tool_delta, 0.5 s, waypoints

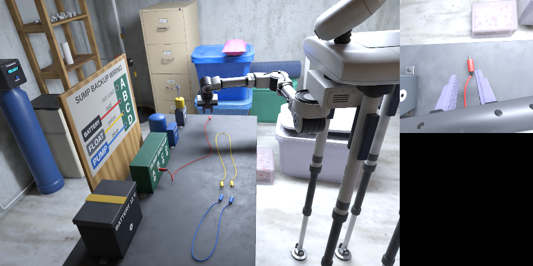R -3 705 1440, -1 89 46, 100 0 2, 30. Base. Camera 776, -3 51 86, 100 7 0

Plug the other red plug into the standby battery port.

R513508528495501508500 B500500500
